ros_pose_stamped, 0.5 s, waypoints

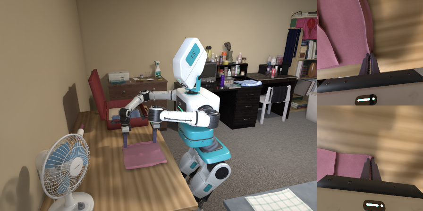R 527 -126 16, 6 1 -100, 2 -100 0, 5. L 307 -136 16, 5 0 -100, 2 -100 0, 5. Base. Camera 546 1185 783, -19 -92 -34, -98 21 -2
right_pose: {position: {x: 0.5274, y: -0.1259, z: 0.0160}, orientation: {x: -1.000, y: -0.009, z: -0.028, w: 0.003}}
right_gripper: {position: 0.0054}
left_pose: {position: {x: 0.3072, y: -0.1363, z: 0.0162}, orientation: {x: 1.000, y: 0.008, z: 0.026, w: 0.001}}
left_gripper: {position: 0.0053}
base: {forward: 0.0000, left: 0.0000, turn_left: 0.000}

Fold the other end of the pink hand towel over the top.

right_pose: {position: {x: 0.5271, y: -0.1091, z: 0.0324}, orientation: {x: -1.000, y: -0.009, z: -0.026, w: 0.000}}
right_gripper: {position: 0.0059}
left_pose: {position: {x: 0.3070, y: -0.1206, z: 0.0338}, orientation: {x: 1.000, y: 0.008, z: 0.026, w: 0.001}}
left_gripper: {position: 0.0059}
